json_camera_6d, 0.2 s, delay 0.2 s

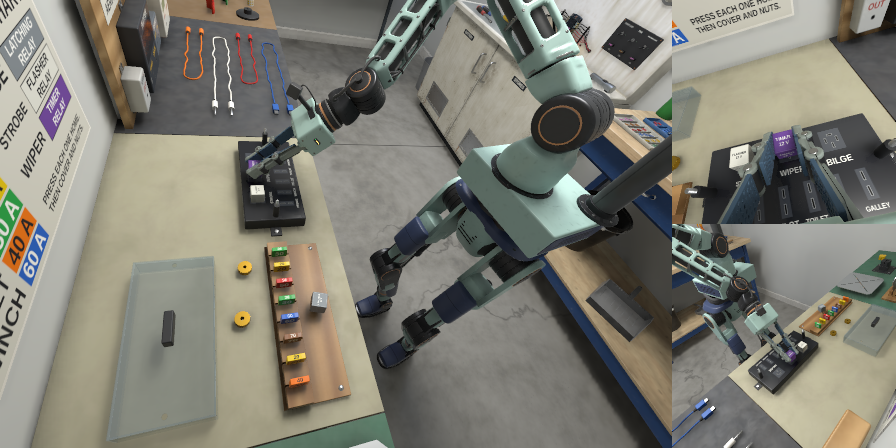R -177 -134 704, -84 45 29, -23 -79 57, 26. Base. Camera 1445, 21 -61 -77
{"arm": {"position": [-0.177, -0.134, 0.704], "rotation": [-0.485, -0.409, -0.772, -0.233, -0.791, 0.566], "gripper": 0.026}, "base": [0.000, 0.000, 0.000]}

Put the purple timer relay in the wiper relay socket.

{"arm": {"position": [-0.179, -0.127, 0.712], "rotation": [-0.486, -0.410, -0.772, -0.233, -0.791, 0.566], "gripper": 0.000}, "base": [0.000, 0.000, 0.000]}
